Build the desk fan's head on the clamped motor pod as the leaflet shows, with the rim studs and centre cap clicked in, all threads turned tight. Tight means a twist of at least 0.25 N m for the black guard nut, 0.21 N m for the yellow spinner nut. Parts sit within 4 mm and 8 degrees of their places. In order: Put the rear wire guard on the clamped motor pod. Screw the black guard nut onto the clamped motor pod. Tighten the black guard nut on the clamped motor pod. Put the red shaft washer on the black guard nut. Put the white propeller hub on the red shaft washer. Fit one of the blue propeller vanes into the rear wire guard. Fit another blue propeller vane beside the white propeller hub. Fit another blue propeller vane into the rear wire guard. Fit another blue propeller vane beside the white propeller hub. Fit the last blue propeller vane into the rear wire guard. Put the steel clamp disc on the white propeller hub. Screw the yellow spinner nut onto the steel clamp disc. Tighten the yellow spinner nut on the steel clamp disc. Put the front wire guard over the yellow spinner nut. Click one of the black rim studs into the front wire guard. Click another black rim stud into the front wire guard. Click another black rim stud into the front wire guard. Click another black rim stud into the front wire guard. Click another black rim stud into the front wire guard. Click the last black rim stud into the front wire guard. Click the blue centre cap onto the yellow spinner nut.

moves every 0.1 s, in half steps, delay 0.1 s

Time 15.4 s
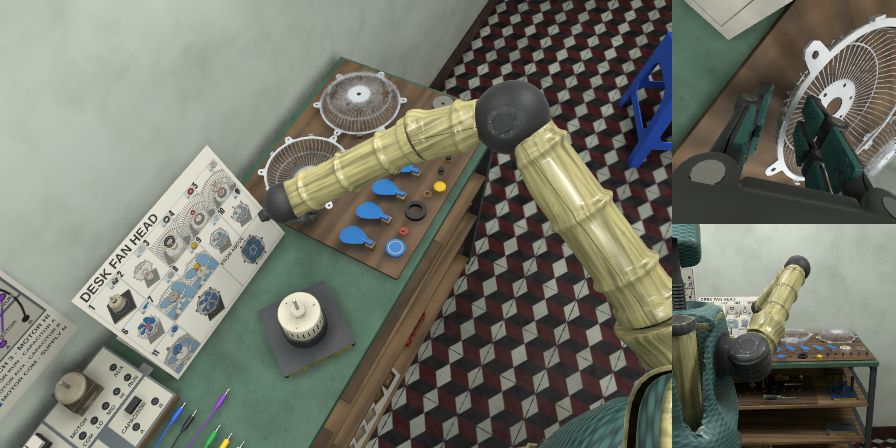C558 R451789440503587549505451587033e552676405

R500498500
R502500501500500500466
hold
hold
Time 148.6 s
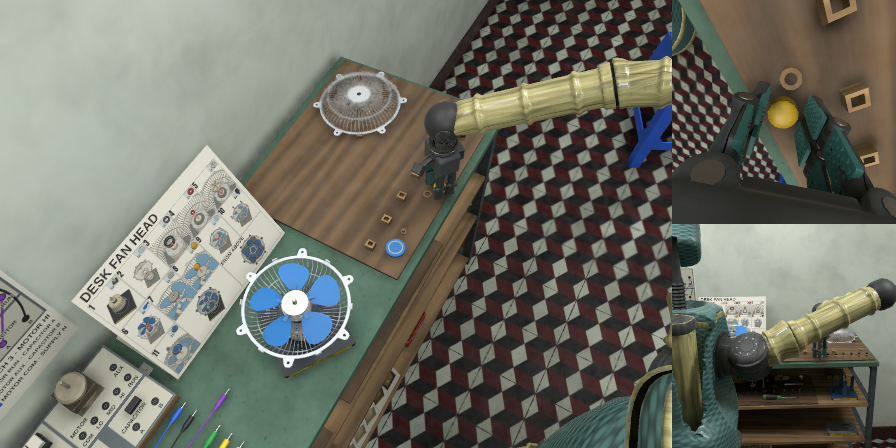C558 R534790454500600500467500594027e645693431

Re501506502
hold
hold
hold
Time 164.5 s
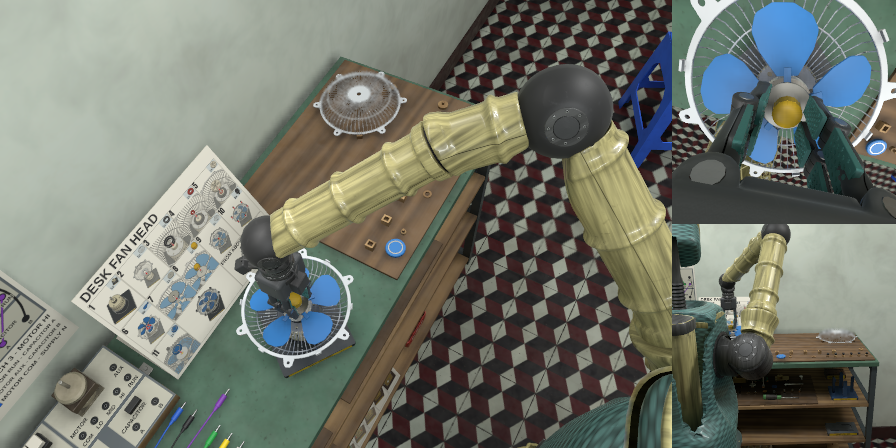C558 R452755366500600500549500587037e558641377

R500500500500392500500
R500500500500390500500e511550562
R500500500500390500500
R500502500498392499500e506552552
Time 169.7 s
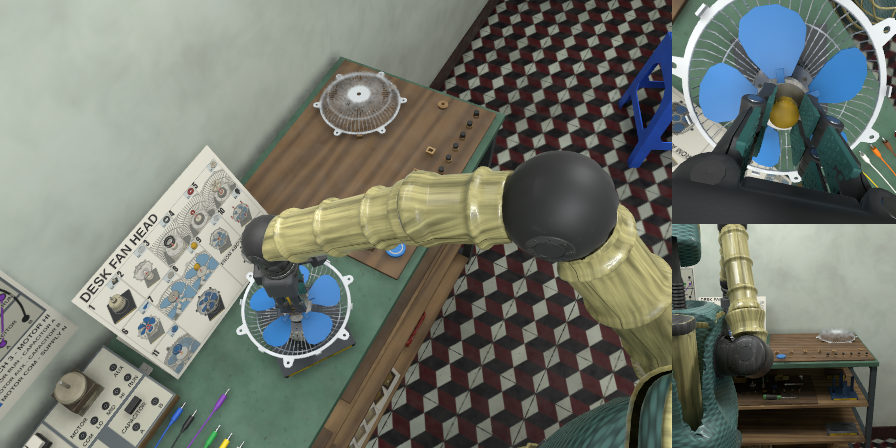C558 R452755367500600501499501400026e545630334

hold
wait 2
R500500500500500500510
hold
hold
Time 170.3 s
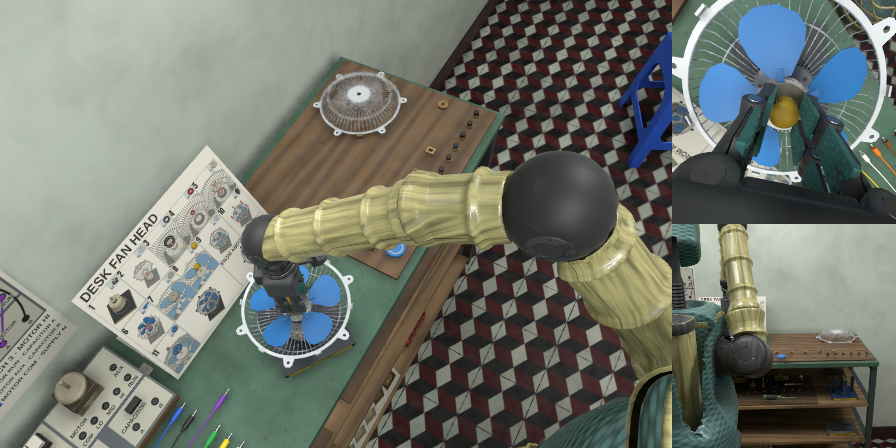C558 R452755367500600500498500400026e545630334

hold
R499500496500476500500
R498500491500432500500
R498500491498402501500e528504581
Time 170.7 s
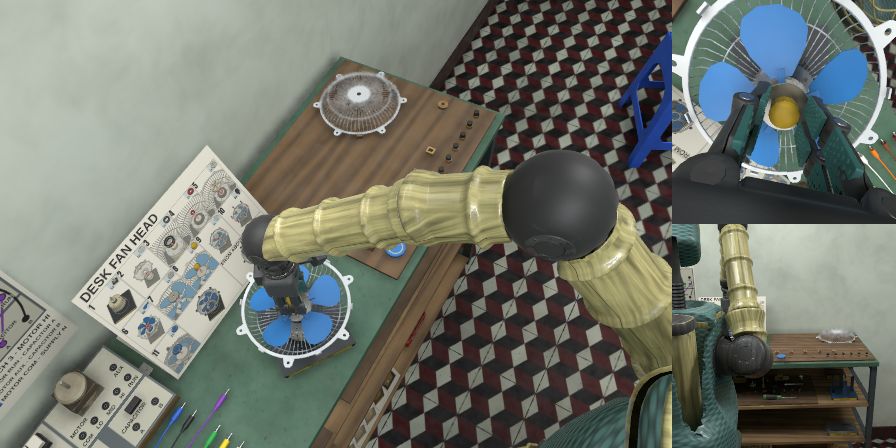C558 R452755367500600500505500400037e546630335

R501500498498392499500e530512596
R500500500500392500500
R498500499500392500500e526522589
R500498500500392500500
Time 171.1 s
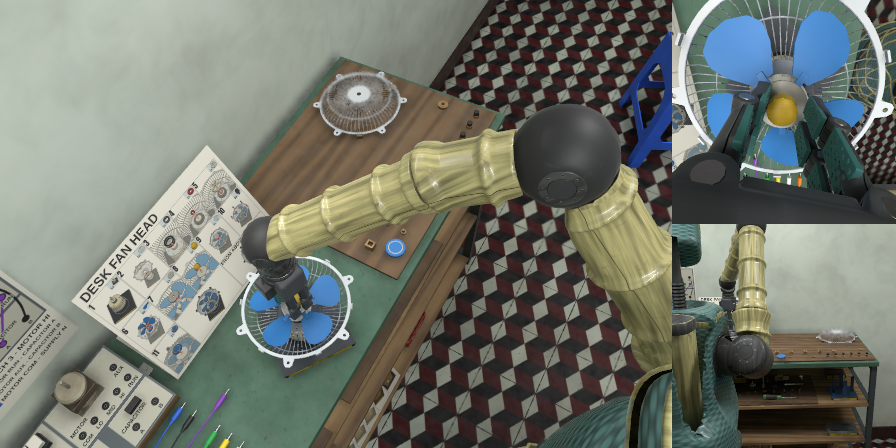C558 R452756366500600500575500433037e551632353

R501500502498392499500e522532588
R499502502498394499500
R498500499500392500500e519540578
R500500500500392500500
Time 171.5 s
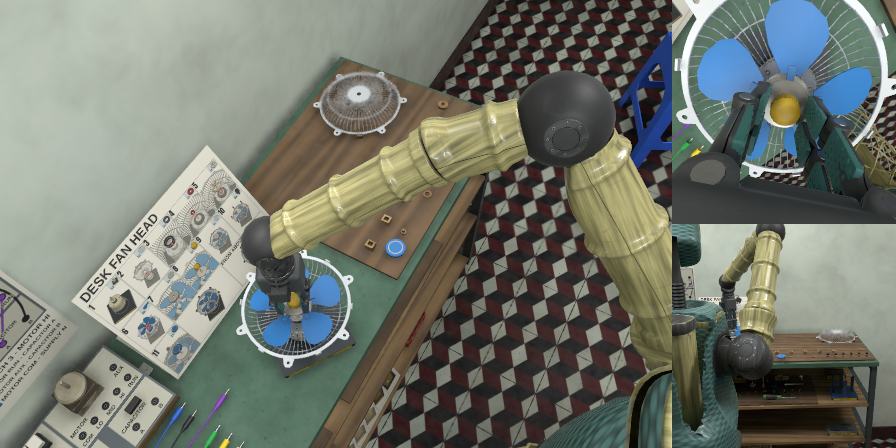C558 R452755366500600500600500509037e556638372

R502500501500394500500e515544571
R500500500500392500500
R500502500498390499500e511550564
R500502500498392499500
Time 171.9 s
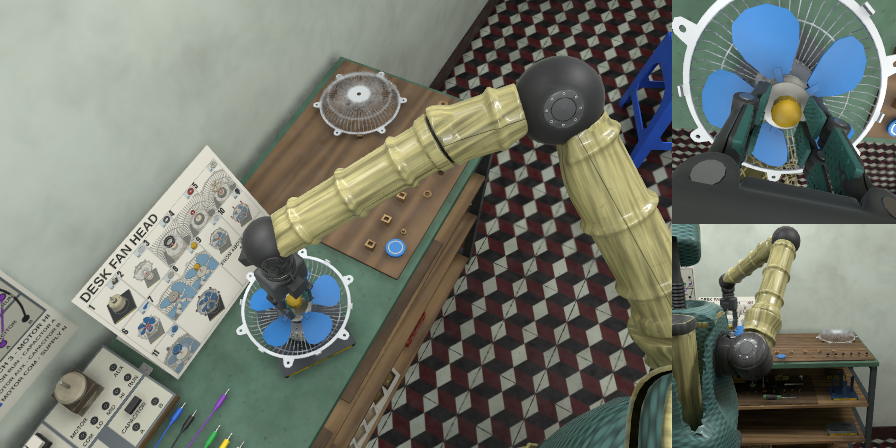C558 R452755366500600500561500580037e559648387

R499500502500392500500e508550552
R500500500500390500500
R500500500500392500500e504550545
R500500500500392500500e502550542
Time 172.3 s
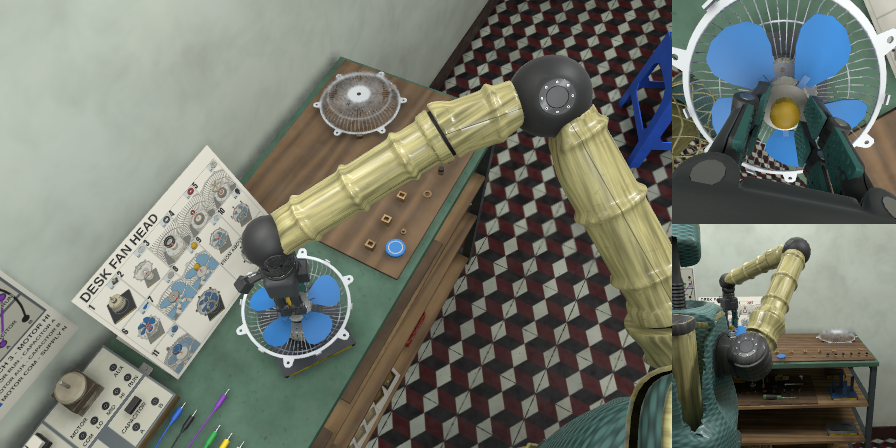C558 R452755366500600500482500598037e561658399

R500502500500392500500e501550538
R500502500500390500500
R500500500500392500500e499546531
R501500498500392500500
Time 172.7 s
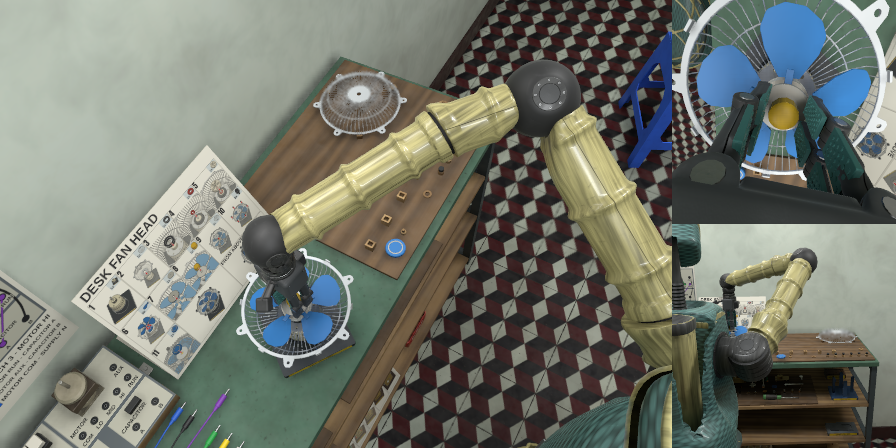C558 R452756366500600500416500554037e562669407

R500502500500394500500e499542525
R500500500500396500500e498542522
R500500500501398498500e498540520
R500500500500410500485
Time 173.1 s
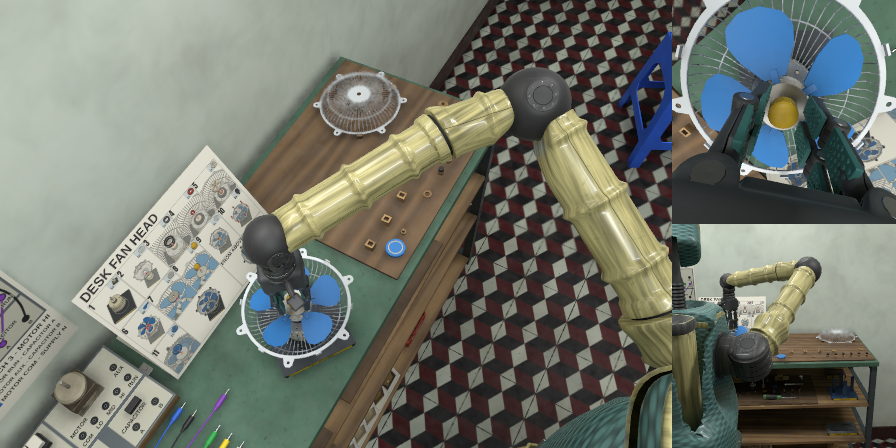C558 R452755366500600500403500476037e562678413

R501502498500448500500
hold
R501500498
R501500498500514500500
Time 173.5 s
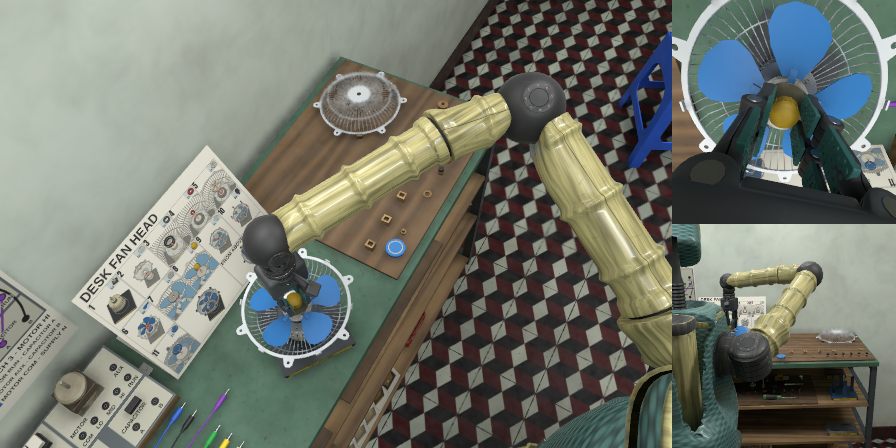C558 R452755366500600500421500438027e561682415

R501500498500552500500e500486494
R501500498500588500500
R501500498500602500500e499466481
R499500498500604500500
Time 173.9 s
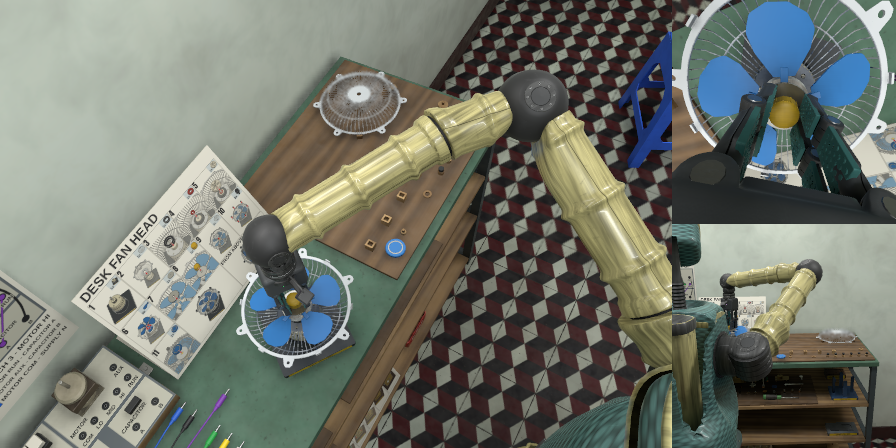C558 R452755366500600500405500470027e562678413

R499500498500606500500e499460475
R499500496500608500500
R499500496500608500500e498456470
R499498496502608501500e497458468
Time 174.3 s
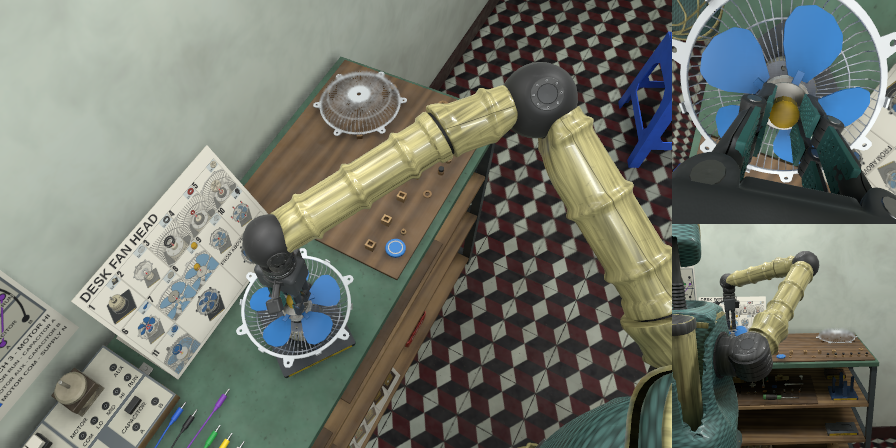C558 R452756366500600500408500539027e562670408

R499498496500608500500
R497498495500610500500e495452459
R497498495500608500500
R497498495500608500500e493450452
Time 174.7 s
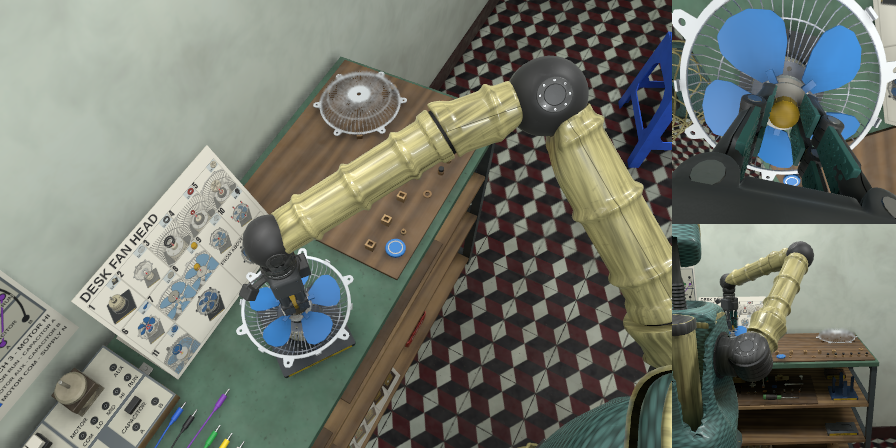C558 R452756366500600500466500594027e561660400

R497498495500610500500
R497498495500610500500e491452445
R497498495500608500500
R497498495500608500500e488454436
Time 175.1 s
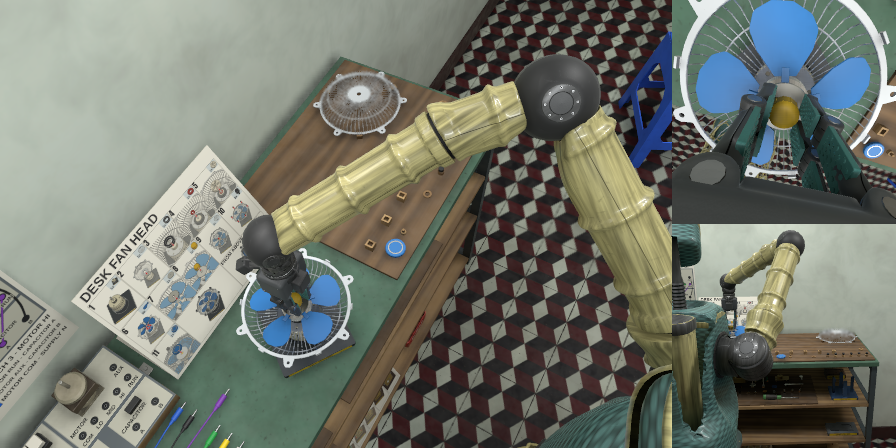C558 R452756367500600500556500583027e560649389

R498498493500608500500
R498498493500608500500e484458427
R498498493502610501500
R498498493501610498500e478464419
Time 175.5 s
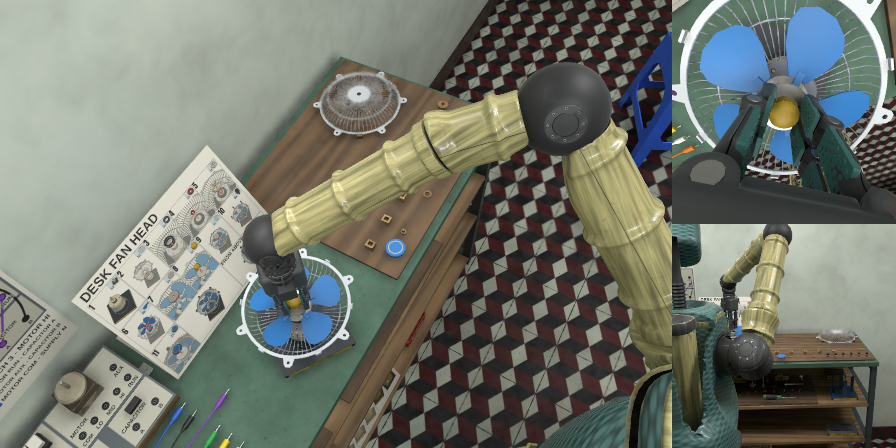C558 R452756367500600499599500516027e557640375

R498498493501608498500
R498498491501608498500e475472414
R498498491501608498500e475478414
R498498491501608498500e472482411
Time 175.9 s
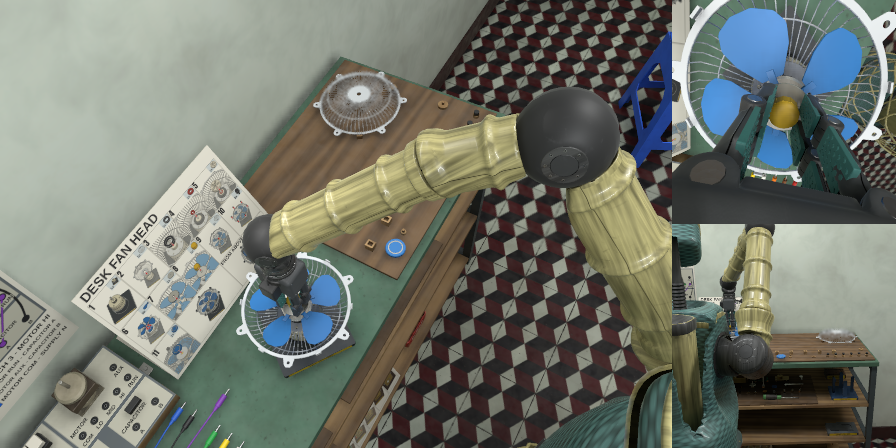C558 R452756367500600500578500437027e552633357

R499498489501608498500e471486408
R499498489501600498500e472492412
R499498489500562500500
R499498489500522500500
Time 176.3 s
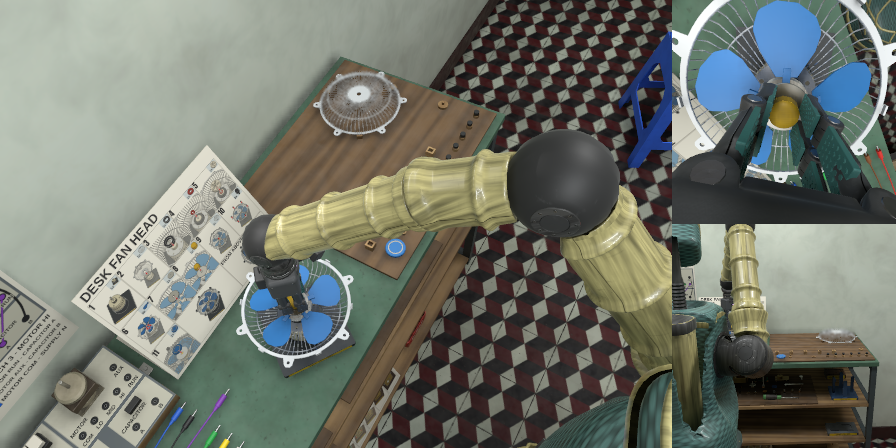C558 R452756367500600500510500400027e547630339

hold
hold
R501498498500500500500
hold
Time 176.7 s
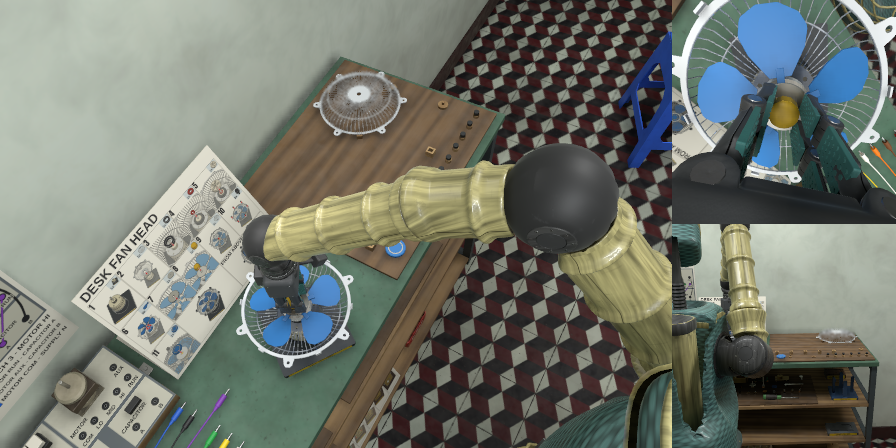C558 R452756367500600500499500400027e546630336

hold
hold
R500500500500500500500
hold
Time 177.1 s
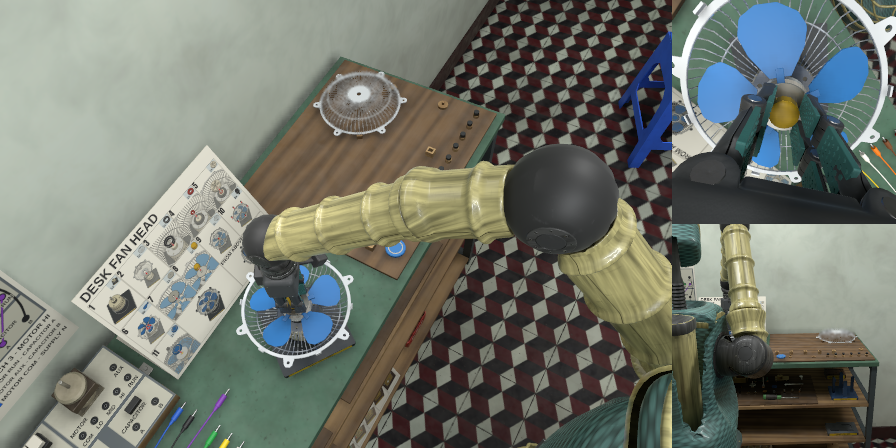C558 R452756367500600500499500400027e546630336

hold
hold
R500500500500500500510
hold
hold
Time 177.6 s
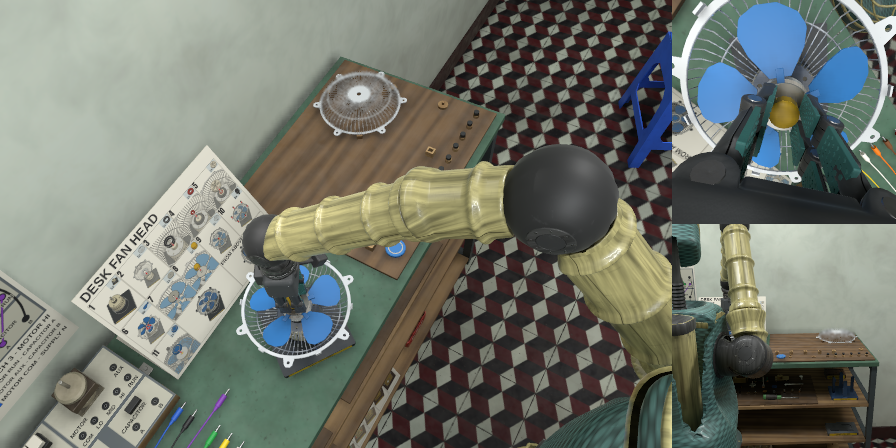C558 R452756367500600500498500400027e546630336

hold
R501498498500488500500
R500498494500446500500
R498500491500408500500e523506571
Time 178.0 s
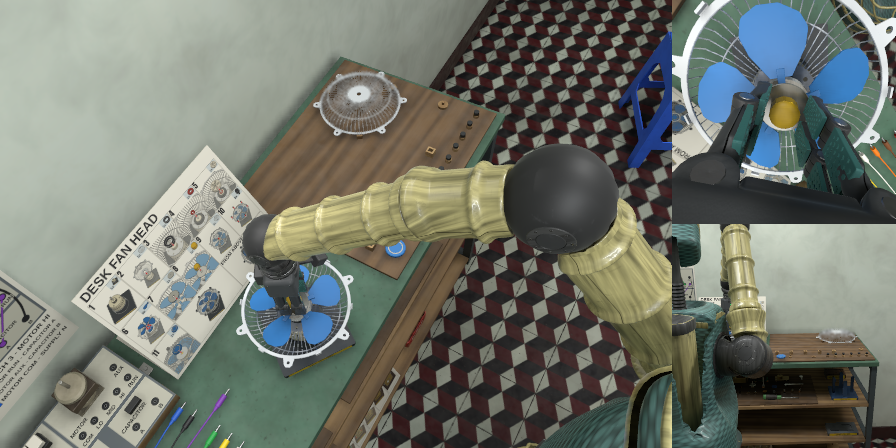C558 R452756368500600500500500400037e546630337

R499500496500394500500e527512587
R500500500500392500500
R500500500500392500500e524522588
R500498500500392500500
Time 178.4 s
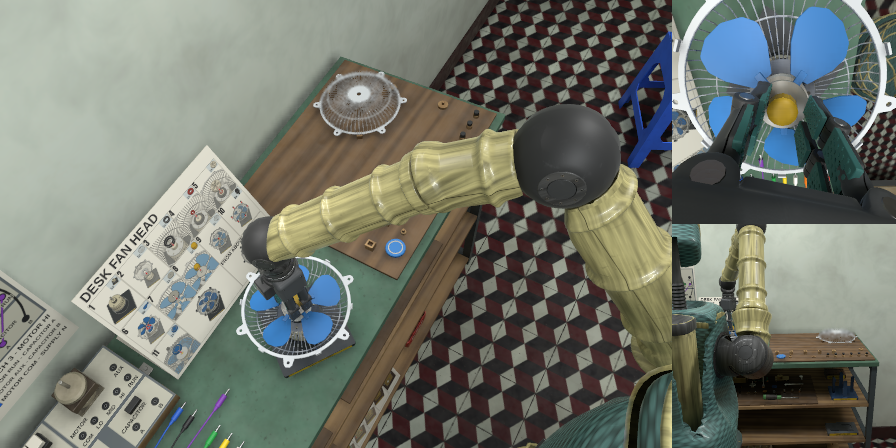C558 R452756366500600500570500429037e551632353

R501500502498392499500e523532586
R500500500498392499500e521538585
R500500500500392500500
R500500500500392500500e516542573
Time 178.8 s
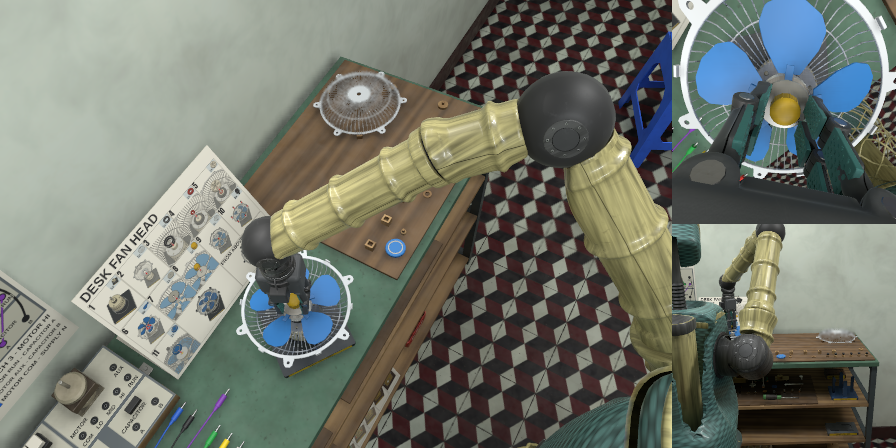C558 R452756366500600500600500504037e556639372

R500500500500390500500
R499502502500392500500e511548568
R500502500500392500500
R500500500500390500500e510552559
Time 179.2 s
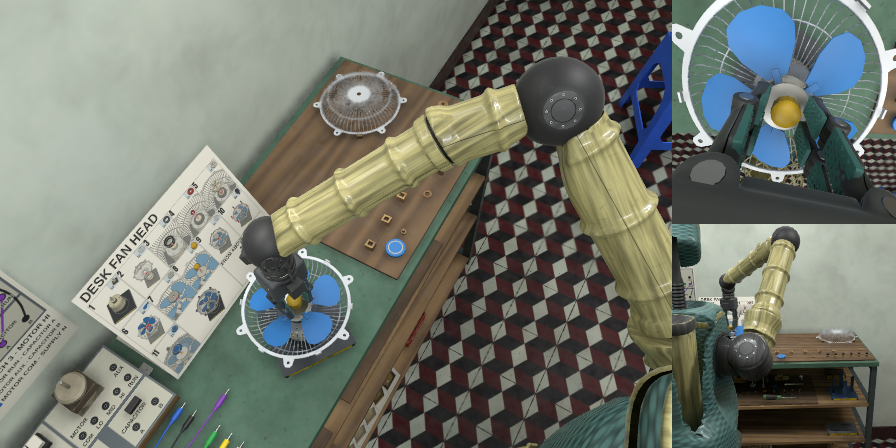C558 R452756366500600500572500569037e559648387

R500500500500392500500
R499500502500392500500e504552549
R500500500501392498500
R500502500501392498500e502550542
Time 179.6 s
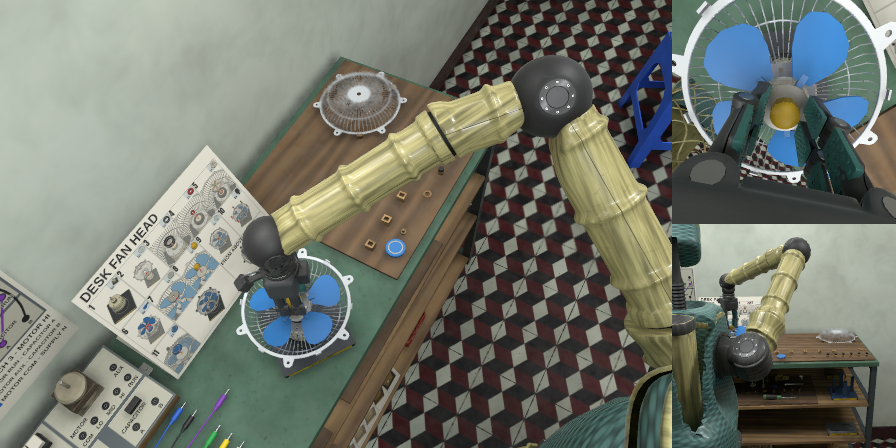C558 R452756366500600500488500599037e561659399

R501502498500390500500
R500502500498392499500e502548534
R500500500500392500500e501548532
R500500500500392500500
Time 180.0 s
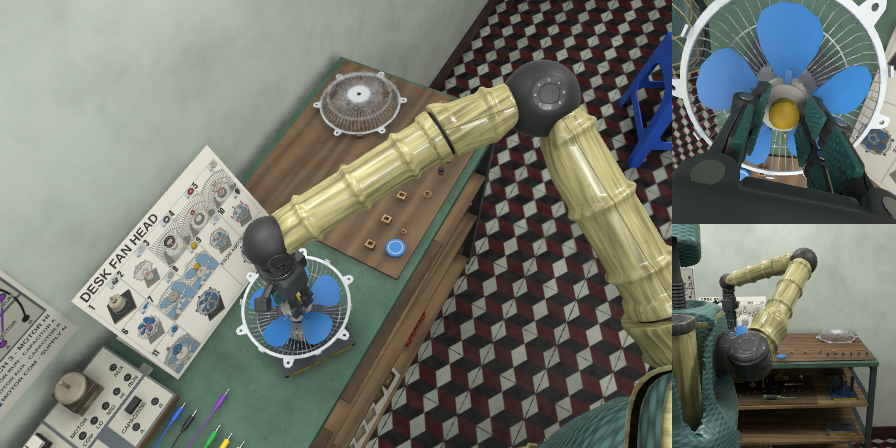C558 R452756366500600500425500566037e562669407

R500500500501394498500e499540525
R500500500501394498500
R500502500500396500500e498540520
R501500498500402500485
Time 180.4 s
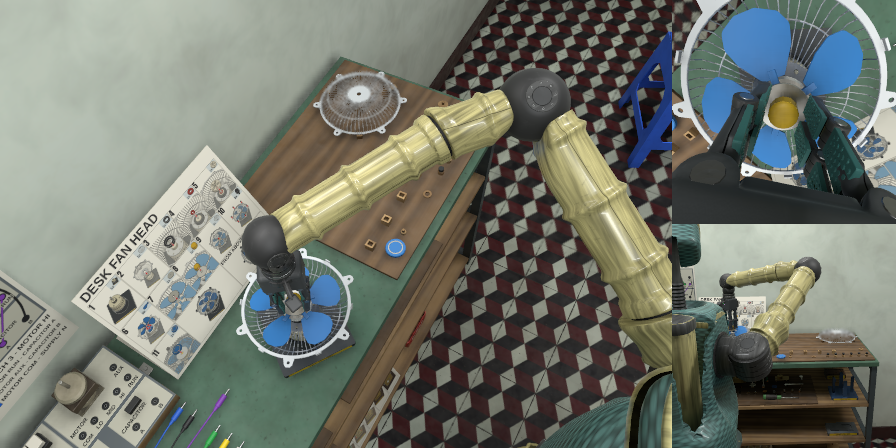C558 R452756366500600500402500481037e561678412

R501500498500436500500e499526512
R500500500500476500500
hold
R500502500500506500500
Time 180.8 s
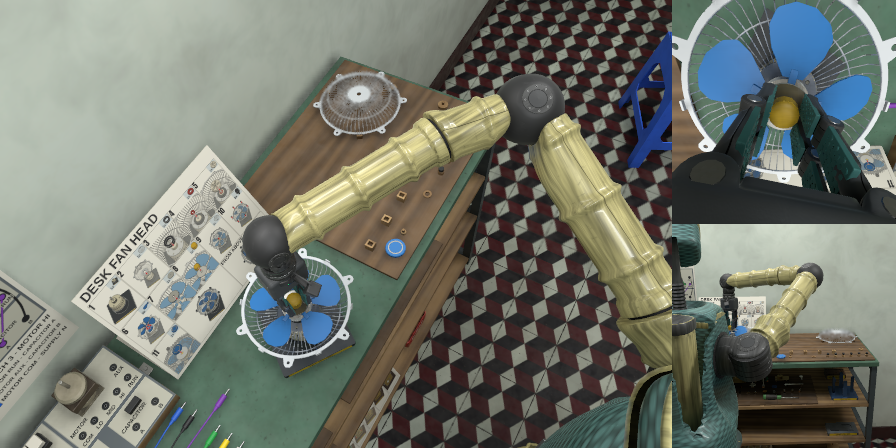C558 R452756366500600500422500437027e561684415

R498502499500540500500
R499502498500580500500e500472485
R499502498500600500500
R499502498500606500500e503464482
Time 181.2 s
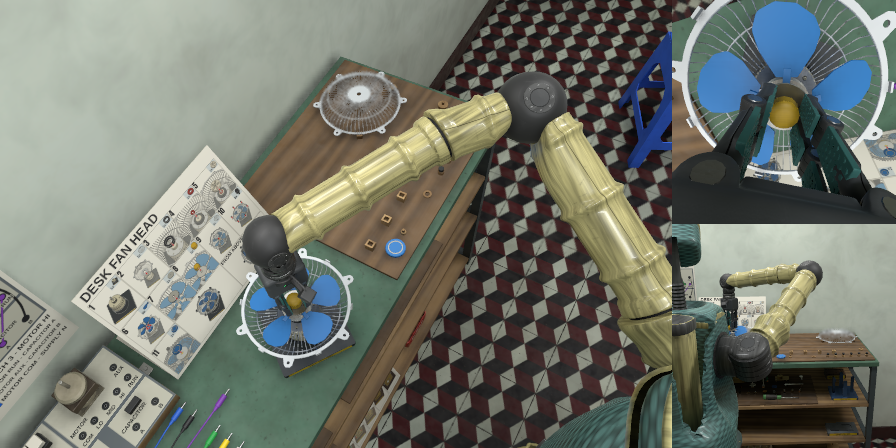C558 R452756366500600500411500454027e561680414

R499502498500608500500
R499500498500608500500e501458475
R499500498502608501500
R499500498502608501500e499456468
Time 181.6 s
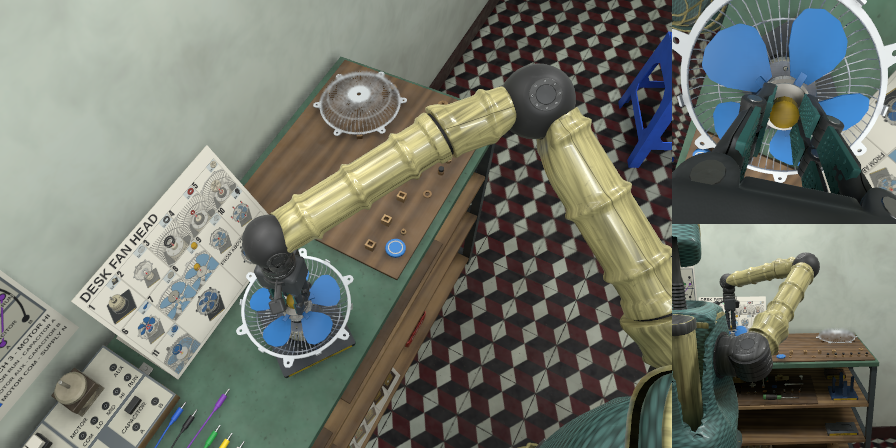C558 R452756366500600500405500532026e562672409

R499500498502608501500
R499500498502608501500e496454463
R499500496502608501500
R499500496502610501500e493450454
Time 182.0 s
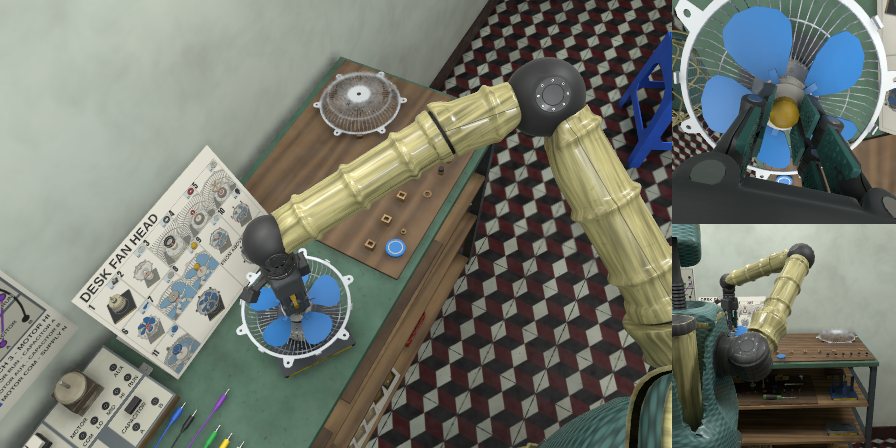C558 R452756366500600500469500595026e561662402

R499500496502608501500
R499500496500608500500
R497500495500608500500e490452443
R497500495500608500500
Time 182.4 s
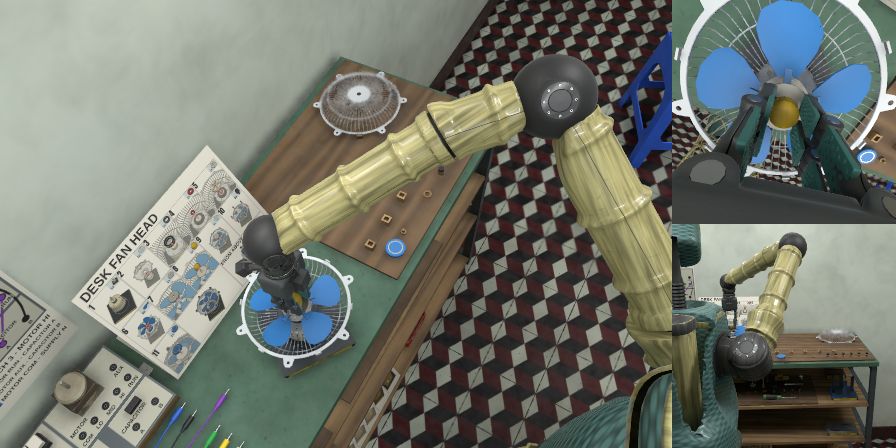C558 R452756367500600500549500587026e560651391

R498500493500608500500e486456433
R498500493501608498500
R498500493501608498500e482458426
R498500493501608498500
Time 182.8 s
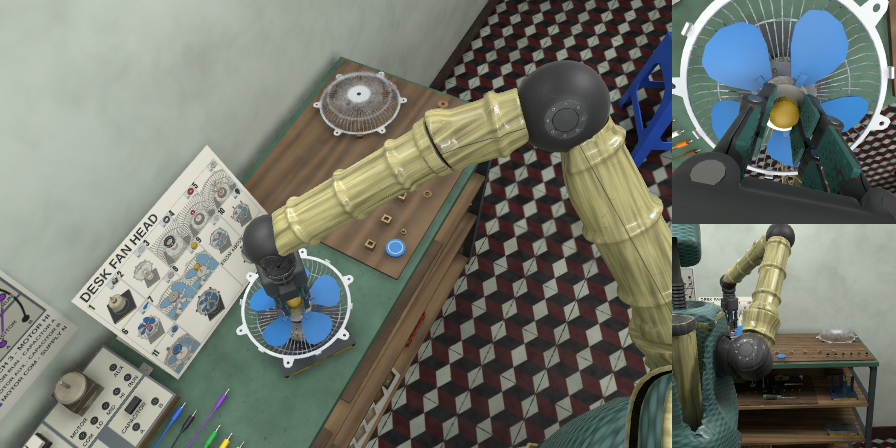C558 R452756367500600499597500523026e558642377

R498500491501608498500e478466419
R496500491501610498500e475470414
R498500491501608498500e474474411
R497500489501608498500e472478411
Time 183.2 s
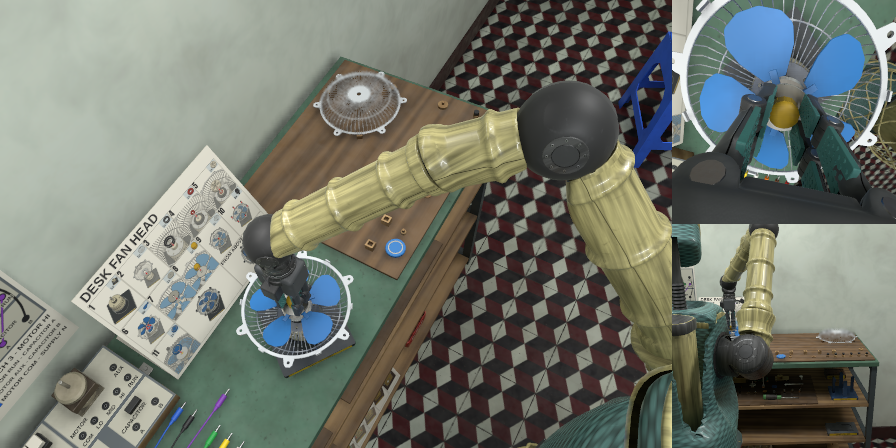C558 R452756367500600500583500444026e553634360

R497500489501608498500e470484410
R497500489500606500500e471488408
R497500489500574500500e478494433
R497500489500530500500
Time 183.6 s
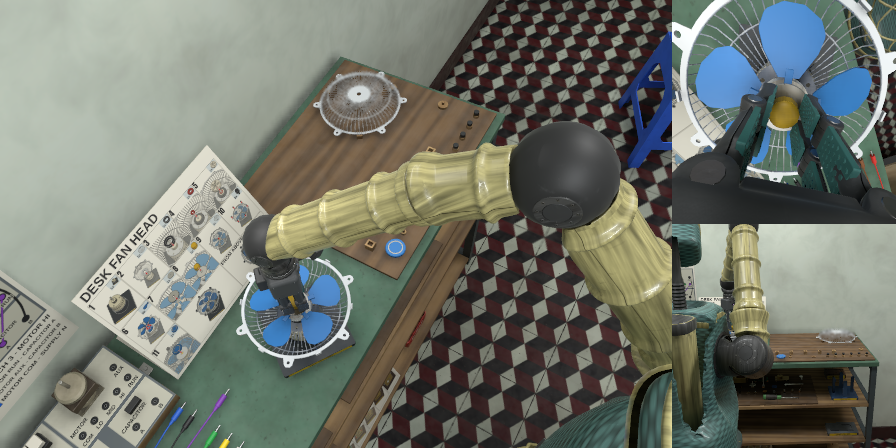C558 R452756367500600500515500401026e548630342

R497500489500506500500
hold
R499498498500500500500
hold
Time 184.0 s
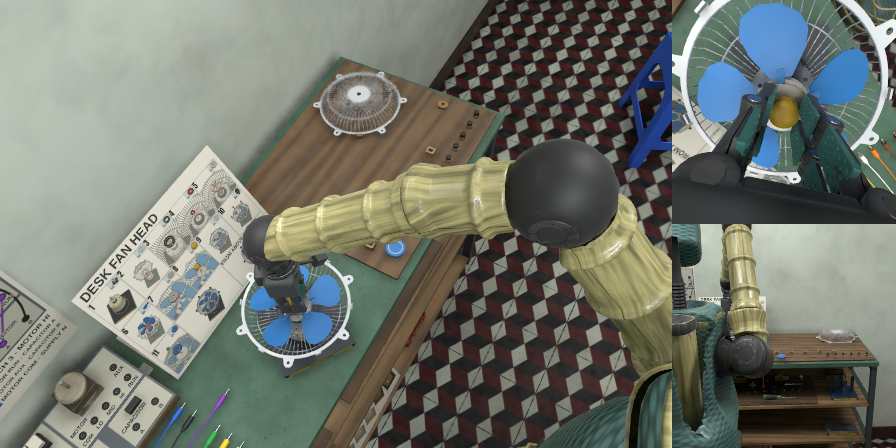C558 R452756367500600500501500400026e546630338

hold
hold
hold
R501500498500500500500
hold
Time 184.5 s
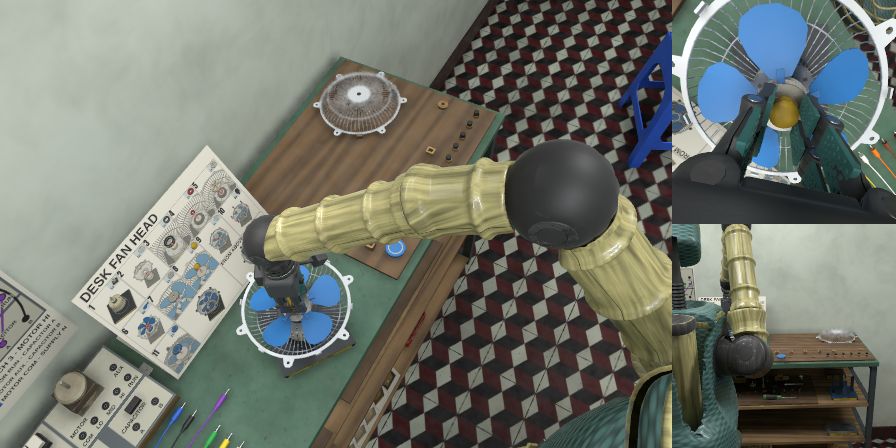C558 R452756367500600500500500400026e546630338

hold
hold
R500500500500498500510
hold
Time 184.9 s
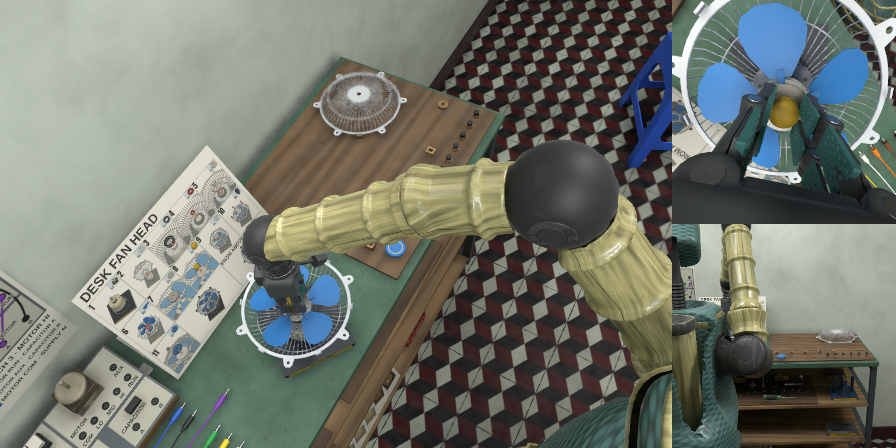C558 R452756367500600500500500400027e546630338

R500500500500500500500
hold
R499498498500480500500
R498500493500438500500
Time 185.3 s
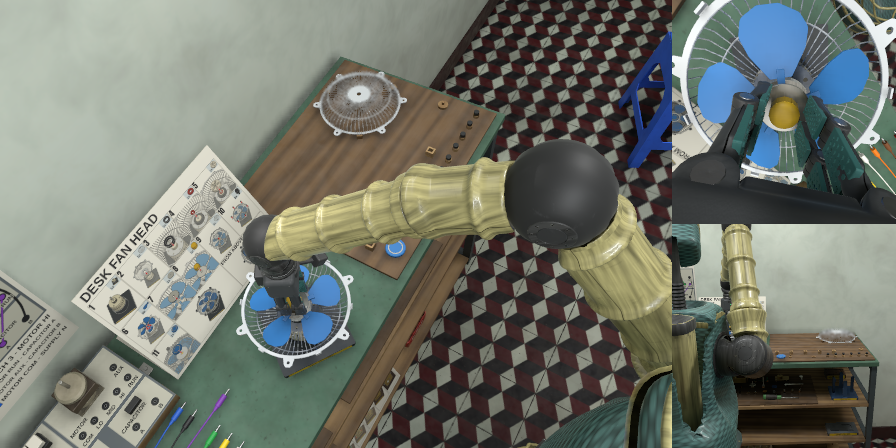C558 R452756367500600500502500400037e546630338

R500500492500404500500e524508576
R501500496500392500500e527514591
R500498500500390500500
R498498499500392500500e524526588
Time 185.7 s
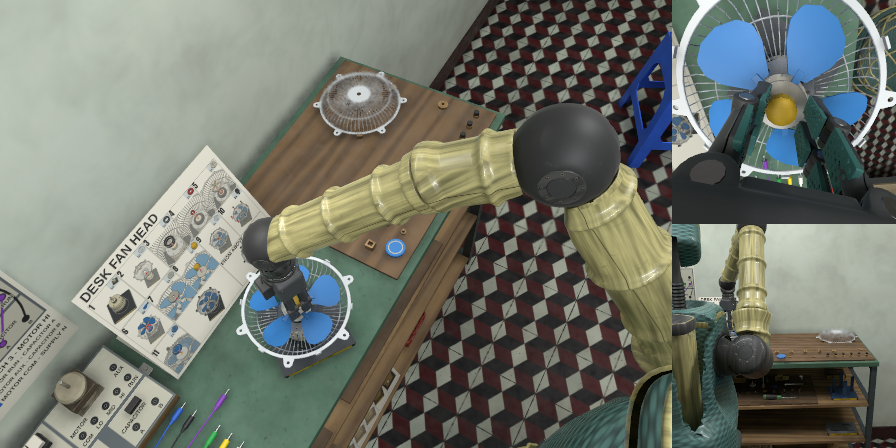C558 R452756366500600500558500419037e551632352

R498500499498392499500
R501502502498392499500
R501500502500390500500e520538581
R500500500500390500500
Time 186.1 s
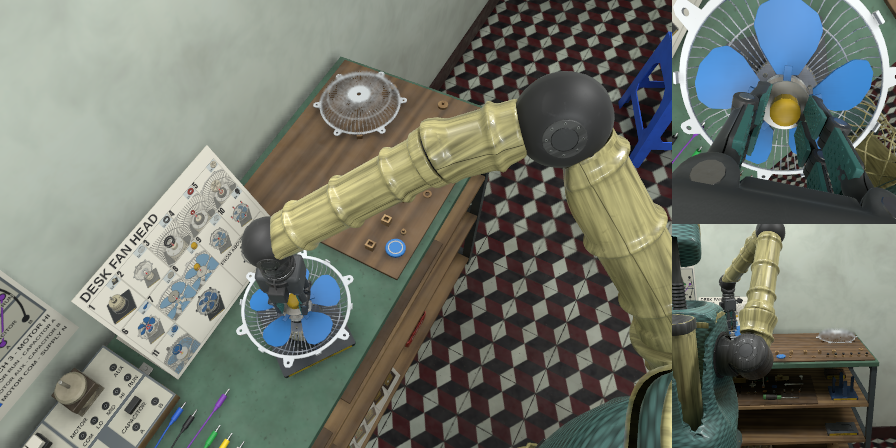C558 R452756366500600500599500488037e555638370

R499500502500392500500e516546573
R500502500500392500500
R500500500500392500500e510550565
R500500500500390500500
